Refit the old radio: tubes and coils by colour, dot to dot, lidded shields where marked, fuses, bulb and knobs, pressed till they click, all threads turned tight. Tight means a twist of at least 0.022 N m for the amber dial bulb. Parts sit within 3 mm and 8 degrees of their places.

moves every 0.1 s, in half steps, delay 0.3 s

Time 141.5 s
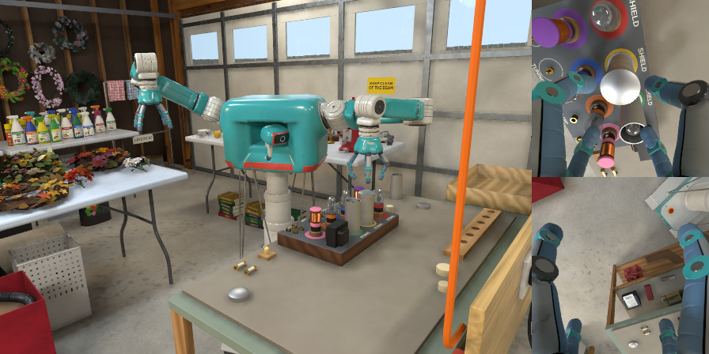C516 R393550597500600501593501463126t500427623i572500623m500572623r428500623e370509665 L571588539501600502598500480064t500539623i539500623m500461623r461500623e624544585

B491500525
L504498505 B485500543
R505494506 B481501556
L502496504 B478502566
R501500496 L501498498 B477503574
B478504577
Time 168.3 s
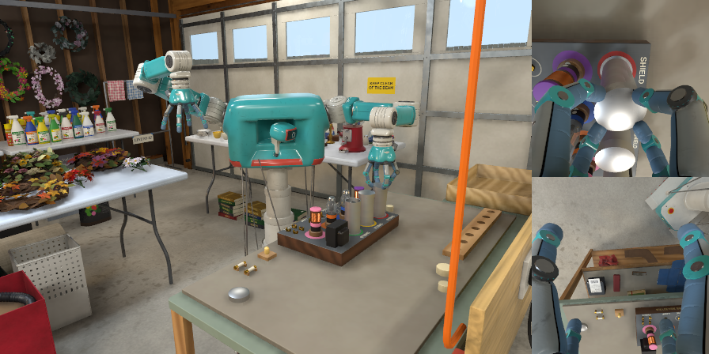C516 R424550582499600501600501496126t500427623i572500623m500572623r428500623e381509638 L585598554501600500600499506040t500524621i527500622m500471622r472500622e624549615

L496502501m499536479
L497500502m499536479
L496500501m499536479
L494500502m499536479
L495498504m499536479r535499477
L495498504m499536479r535499477
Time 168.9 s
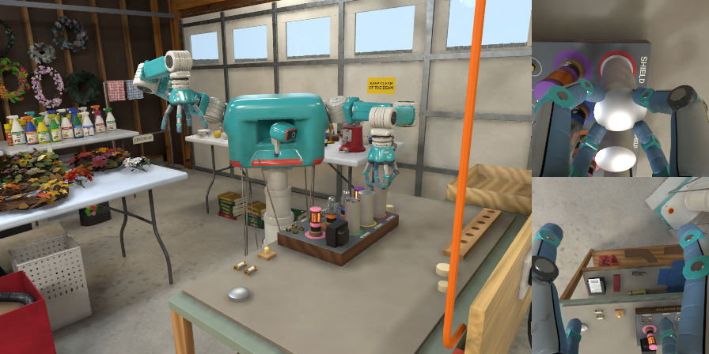C516 R424550582499600501600501496126t500427623i572500623m500572623r428500623e381509638 L585598554501600500600499506040t500524621i527500622m500471622r472500622e624549615

L495500504m499536479r535499477
L497502502m499536479r535499477
L497504502m499536479r535499477
Lm499536479r535499477
Lm499536479r535499477
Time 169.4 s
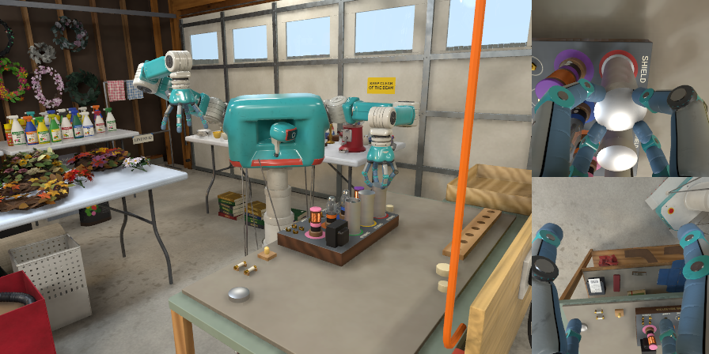C516 R424550582499600501600501496126t500427623i572500623m500572623r428500623e381509638 L584598554501600500600499506040t500524621i527500622m500471622r472500622e623549615

Lm499536479r535499477
L495502504m499536479r535499477
L496502505m499536479r535499477
L498502504m499536479r535499477
L500504503m499536479r535499477
Lm499536479r535499477
L498506501m498536479r535499477
